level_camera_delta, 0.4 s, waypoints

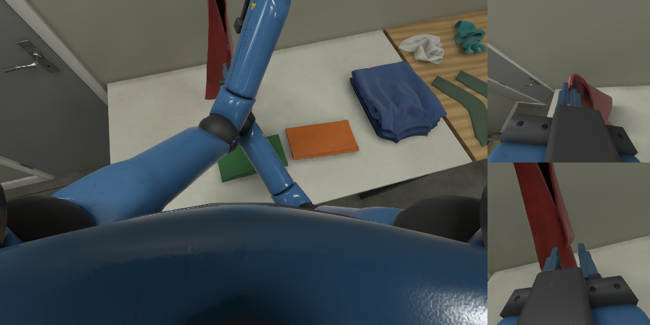R -36 541 537, -14 10 99, 99 0 14, 37. L -71 319 595, -61 39 69, 73 62 30, 3. Base. Head 0 69. Camera 1653, 0 93 36, 100 0 0

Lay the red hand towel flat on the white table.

R495496528503507500497 L500500500500500500499 B500500500
